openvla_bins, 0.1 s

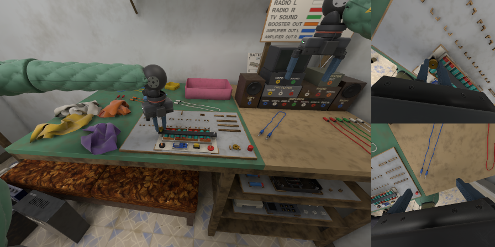R 437 -169 493, 0 82 57, 98 12 -17, 110. L -107 16 585, 0 82 58, 89 -27 38, 22. Base. Camera 1231, 0 -82 -57

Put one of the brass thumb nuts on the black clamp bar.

128 128 128 128 128 128 255 128 128 128 128 161 151 0 128 128 128
